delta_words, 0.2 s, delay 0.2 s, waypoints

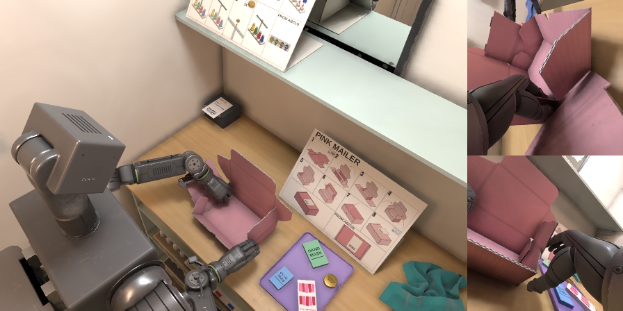R 33 1127 544, 48 73 49, 63 -67 38, 72, tips 13 -2 104, 17 83 105, 4 81 105, -10 82 102, -23 82 89. L -46 1182 782, 22 95 23, -71 0 71, 0, tips 12 -34 104, 18 -43 106, 4 -43 104, -11 -43 102, -24 -41 92. Base. Camera 2052, 0 77 64, 100 0 0

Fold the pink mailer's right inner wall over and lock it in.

R left 1 away 8 tipnear 2 cw 2 tipleft 2 close 2t499500500i502496501m500500500r500500500l500500500 L left 1 down 8 away 1 tipnear 1t504470483i498518492m500505497r501503498l501502499 B500500500
